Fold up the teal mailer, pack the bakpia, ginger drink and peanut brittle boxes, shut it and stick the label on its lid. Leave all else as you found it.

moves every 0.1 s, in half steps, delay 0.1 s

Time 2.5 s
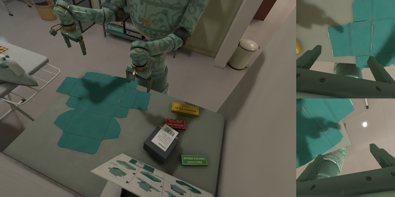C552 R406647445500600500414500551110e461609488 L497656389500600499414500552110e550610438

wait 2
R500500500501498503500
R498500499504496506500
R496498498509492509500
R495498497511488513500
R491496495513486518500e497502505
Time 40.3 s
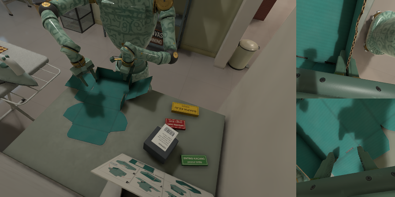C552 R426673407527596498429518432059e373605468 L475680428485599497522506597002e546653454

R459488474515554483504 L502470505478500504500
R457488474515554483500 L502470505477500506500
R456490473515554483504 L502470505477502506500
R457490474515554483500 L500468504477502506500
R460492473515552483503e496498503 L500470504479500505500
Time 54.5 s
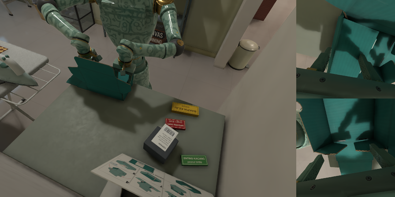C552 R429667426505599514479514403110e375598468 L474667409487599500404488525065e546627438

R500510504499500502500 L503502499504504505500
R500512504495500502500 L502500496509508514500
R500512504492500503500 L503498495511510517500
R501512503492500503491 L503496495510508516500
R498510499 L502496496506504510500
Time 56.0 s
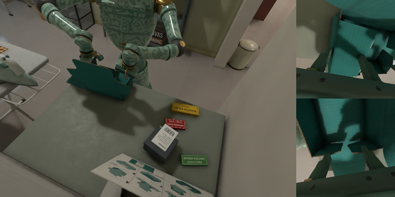C552 R429669423499600498479498402072e374598468 L474667408475596509408473529065e548629440

hold
R501522503503502490500
R501524503502502483500
R498526504
R498526504505500496492
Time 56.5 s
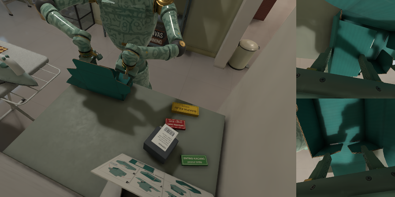C552 R429669423507600497478498402071e371599470 L474667408475596509408473529065e548629440

hold
hold
hold
R499524502503500499492
hold
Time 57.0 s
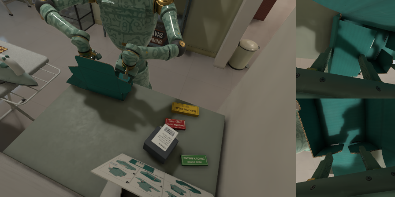C552 R429670423507600497478499402054e371600470 L474667408475596509408473529065e548629440

hold
hold
L499508497498500495500
L500516496495502488500
L500520496494502486500
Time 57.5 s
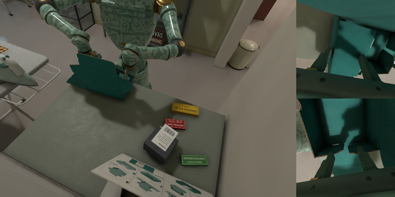C552 R429670423508600497478499402054e371600470 L474668408479597507407478530065e547629439

L502518496496500487497
L504518497497500485500
L501516498497500485500
L501516498494500486500
L504518497494500486494
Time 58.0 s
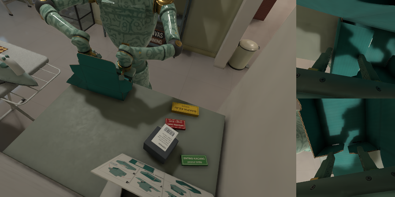C552 R429670423508600497478499402054e371600470 L475672407492600503405492531062e543628438

L503526495488500489500
L505532491480500492496
L508534488474500493500e506530514
L508530488473498495495
L506526488472498497500
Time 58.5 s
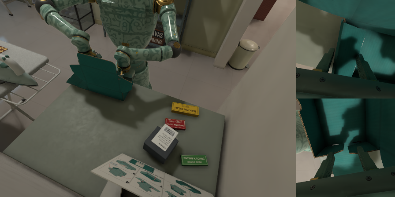C552 R429670423508600497478499402054e371600470 L477680405500599484405505530047e544633441

L506520488471498499490
L509514487472498501500
L509512487475500505486
L511504488478502507500
R497520501 L508504488483500507490
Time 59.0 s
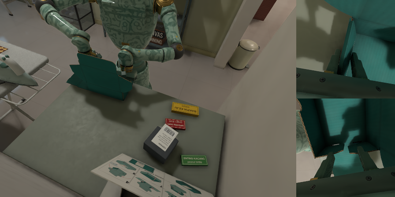C552 R429670423508600497478499402055e371600470 L479682403496593463405507530025e550638444

L507504490491500509490
L504504493495502509490
L504504493495502504491
L504504493496500500493
L503504495496498498494
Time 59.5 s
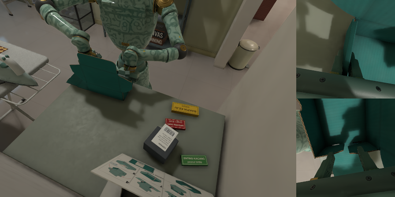C552 R429670423508600497478499402055e371600470 L479682402487591461405500532011e555639446

L503504495496498498494
L500504496498500499495
hold
hold
R497520501
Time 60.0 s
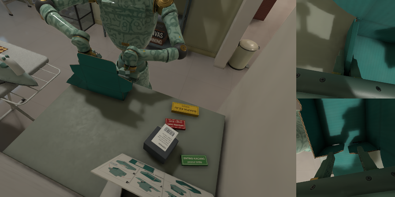C552 R429670423508600497478499402055e371600470 L479682402488591460405501531008e555639446

hold
hold
hold
L499510497
L501514498
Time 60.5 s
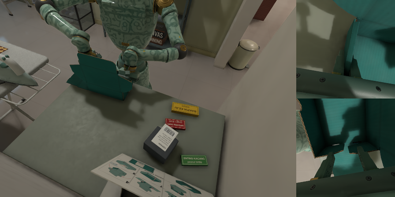C552 R429670423508600497478499402055e371600470 L479682402488591460405501531008e555639446

L501520498
L502526501
L502532501
L504536502
L504538502
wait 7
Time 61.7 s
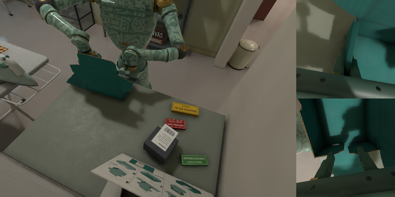C552 R429670423508600497478499402055e371600470 L479682402488591460405501531008e555639447

L500504496500500500500
hold
hold
hold
L500500500
hold
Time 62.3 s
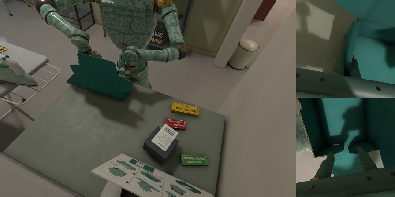C552 R429670423508600497478499402055e371600470 L479682402488591460405501531008e555639447

hold
hold
L499500497500500500503
hold
hold
L501502498
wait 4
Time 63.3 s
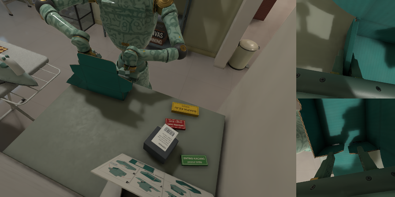C552 R429670423508600497478499402055e371600470 L479682402487591460405500531011e555639447

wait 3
L503528499
L504550500
L505544503
hold
L504534500
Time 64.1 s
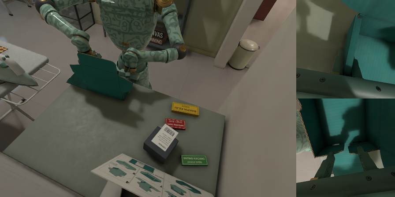C552 R429670423508600497478499402055e371600470 L479685403488591461405500531011e554640447

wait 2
L504534497
L504536497
L504538497
L504540497
hold
L504540497
hold
L504540497
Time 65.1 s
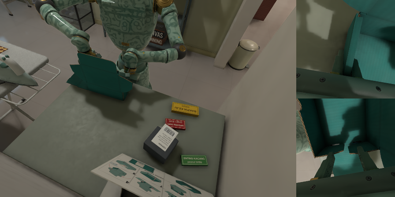C552 R429670423508600497478499402055e371600470 L479685403488592463405500531011e554640447

hold
hold
L504540497493502501497
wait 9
R500520500504500502497
hold
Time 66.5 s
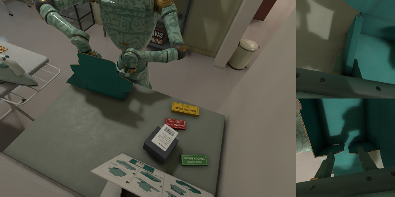C552 R429670423508600497478499402055e371600470 L479685403488592463405500531010e554640447

hold
L503540495487502503500
L501542494485502503500
L500542491482502504500
hold
hold
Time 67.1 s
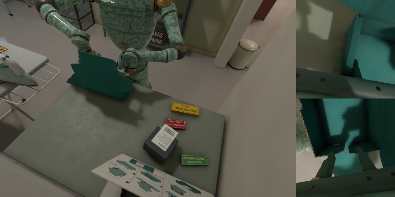C552 R429670424508600497478499402051e371600470 L479685403489592461405501531010e554641447

hold
hold
hold
L501546494
L500548496
L500550496
